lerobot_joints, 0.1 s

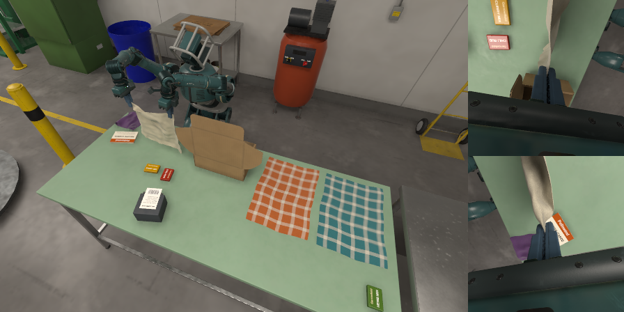R joints 138 13 -129 52 -36 101 119, 526 -144 1111, 0 8 -100, 100 -1 0, 2. L joints 128 13 -105 49 127 -107 -52, 526 102 1110, -1 -10 -99, -100 0 1, 2. Torso joints 245. Base. Camera 1314 737 1857, -64 -23 -74, -36 93 2
{"right_j1.pos": 137.6, "right_j2.pos": 13.3, "right_j3.pos": -128.5, "right_j4.pos": 51.7, "right_j5.pos": -36.1, "right_j6.pos": 100.6, "right_j7.pos": 119.0, "right_grip.pos": 2, "left_j1.pos": 128.0, "left_j2.pos": 12.5, "left_j3.pos": -104.9, "left_j4.pos": 48.7, "left_j5.pos": 127.4, "left_j6.pos": -106.8, "left_j7.pos": -51.5, "left_grip.pos": 2, "t1.pos": 245.4, "forward.pos": 0.0, "left.pos": 0.0, "turn_left.pos": 0.0}

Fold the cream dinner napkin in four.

{"right_j1.pos": 137.3, "right_j2.pos": 18.2, "right_j3.pos": -126.3, "right_j4.pos": 62.7, "right_j5.pos": -39.4, "right_j6.pos": 94.7, "right_j7.pos": 123.5, "right_grip.pos": 0, "left_j1.pos": 127.9, "left_j2.pos": 16.8, "left_j3.pos": -107.3, "left_j4.pos": 59.6, "left_j5.pos": 128.3, "left_j6.pos": -100.8, "left_j7.pos": -47.8, "left_grip.pos": 0, "t1.pos": 245.6, "forward.pos": 0.0, "left.pos": -0.2, "turn_left.pos": 0.0}
